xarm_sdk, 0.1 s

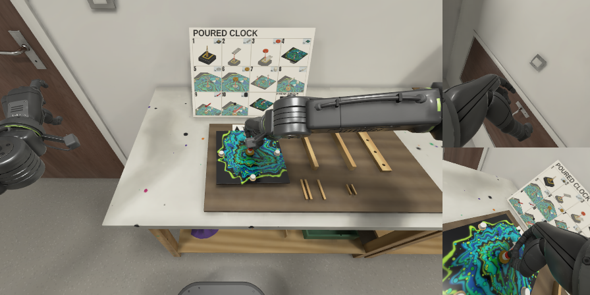R 489 -86 82, 1 0 -100, 94 35 1, 0, tips 14 34 90, 16 42 91, 6 38 53, -9 36 47, -19 35 43. L 506 406 216, 77 28 -57, -54 -20 -82, 45, tips 13 0 102, 13 -79 103, 5 -37 62, -8 -34 55, -18 -33 51. Base. Head 0 50. Camera 130 1 498, 64 0 -77, 0 -100 0
right.set_servo_cartesian([488.8, -86.3, 81.6, 179.6, 0.2, 110.2])
right.set_gripper_position(0)
right.move_thumb(14.1, 34.1, 90.1)
right.move_index(16.2, 41.9, 90.9)
right.move_middle(5.5, 37.6, 52.7)
right.move_ring(-8.9, 36.0, 47.2)
right.move_little(-18.5, 35.5, 42.9)
left.set_servo_cartesian([505.8, 405.9, 215.8, -124.9, -0.2, -70.3])
left.set_gripper_position(476)
left.move_thumb(12.9, 0.1, 101.7)
left.move_index(13.1, -78.7, 103.0)
left.move_middle(5.2, -36.6, 62.2)
left.move_ring(-8.2, -33.9, 55.4)
left.move_little(-18.2, -33.0, 50.6)
base.move(0.0, 0.0, 0.0)
head.move(0.0, 50.0)

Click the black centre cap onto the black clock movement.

right.set_servo_cartesian([488.7, -86.5, 79.0, 180.2, 0.0, 110.2])
right.set_gripper_position(27)
right.move_thumb(14.1, 24.6, 90.0)
right.move_index(14.7, 54.0, 91.3)
right.move_middle(5.5, 36.6, 58.4)
right.move_ring(-8.4, 33.5, 52.3)
right.move_little(-17.5, 33.5, 46.9)
left.set_servo_cartesian([506.0, 405.9, 215.5, -124.9, -0.1, -70.3])
left.set_gripper_position(472)
left.move_thumb(13.5, -0.7, 101.8)
left.move_index(13.2, -78.7, 102.9)
left.move_middle(5.2, -36.4, 62.8)
left.move_ring(-8.3, -33.7, 55.7)
left.move_little(-18.0, -32.7, 50.3)
base.move(0.0, -0.1, 0.0)
